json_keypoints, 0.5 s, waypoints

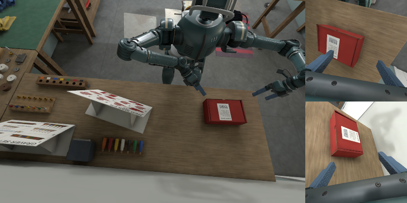R 379 8 177, 56 66 -49, 66 0 75, 110. L 406 361 191, 8 -38 -92, 0 93 -38, 110. Base. Camera 755 -283 906, -38 1 -93, -3 100 2
{"right": {"points": [311.9, -71.9, 236.5, 336.7, 7.6, 128.5, 421.9, 8.1, 226.2]}, "left": {"points": [396.8, 405.9, 301.6, 406.3, 421.0, 166.3, 406.0, 300.6, 215.4]}, "base": [0.0, 0.0, 0.000]}

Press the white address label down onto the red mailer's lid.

{"done": true}
